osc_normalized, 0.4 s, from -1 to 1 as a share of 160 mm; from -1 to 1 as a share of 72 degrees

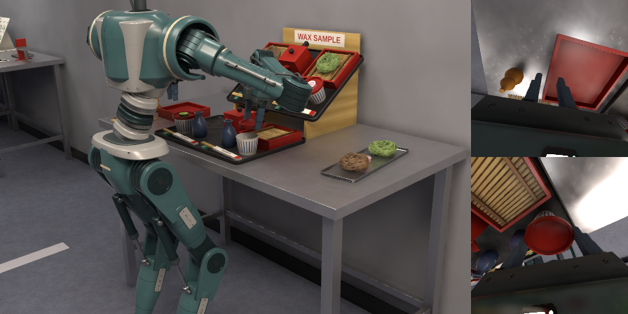R 294 -199 110, -19 8 -98, -36 -93 -1, 87. L 431 454 72, 0 0 -100, -1 -100 0, 30. Base. Camera -889 -1487 606, 61 72 -33, 75 -66 -3

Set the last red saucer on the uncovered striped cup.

[-0.061, 0.080, 0.013, -0.003, -0.002, 0.061, -0.50, 0.000, 0.000, 0.000, 0.000, 0.000, 0.000, 0.45, 0.000, 0.000, 0.000]
